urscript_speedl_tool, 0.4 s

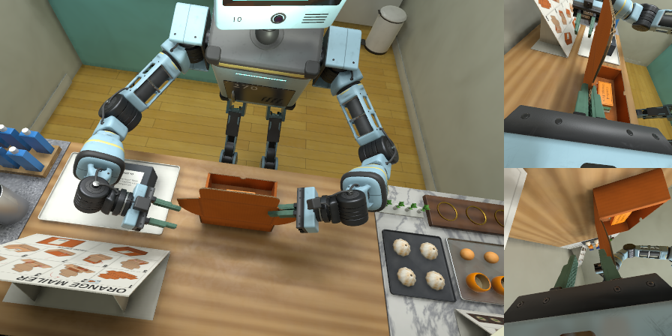R -156 736 257, 88 47 -8, 10 -3 99, 40. L 118 707 270, -87 48 10, 11 -1 99, 2. Base. Camera 898, 7 86 50, 100 -8 0

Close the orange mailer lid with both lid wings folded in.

speedl(in_tool([-0.033, 0.126, 0.064, 0.00, 0.00, 0.00]), a=5) # right
rq_move(162) # right
speedl(in_tool([0.000, 0.000, 0.000, 0.00, 0.00, 0.00]), a=5) # left
rq_move(255) # left
set_base([0.000, 0.000, 0.000])
